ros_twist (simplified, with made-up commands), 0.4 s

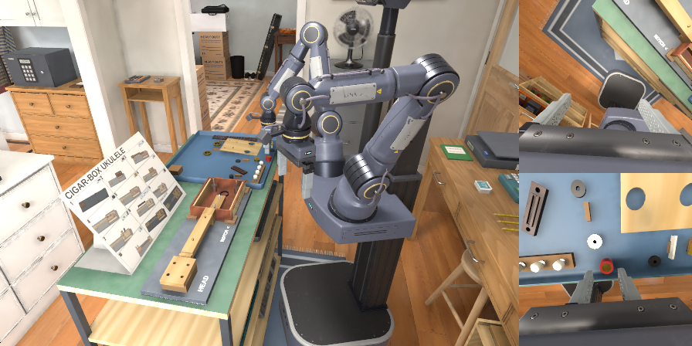R 261 -330 915, 0 0 -100, -33 -94 0, 39. L 302 327 1151, 0 0 -100, 30 -96 0, 110. Base. Camera 480 1031 1606, -11 -85 -51, -99 14 -2

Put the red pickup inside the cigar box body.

right_twist: {linear: {x: -0.002, y: -0.005, z: -0.014}, angular: {x: 0.02, y: 0.00, z: -0.02}}
right_gripper: {position: 0.039}
left_twist: {linear: {x: 0.000, y: 0.000, z: 0.000}, angular: {x: 0.00, y: 0.00, z: 0.00}}
left_gripper: {position: 0.110}
cmd_vel: {linear: {x: 0.000, y: 0.000}, angular: {z: 0.000}}
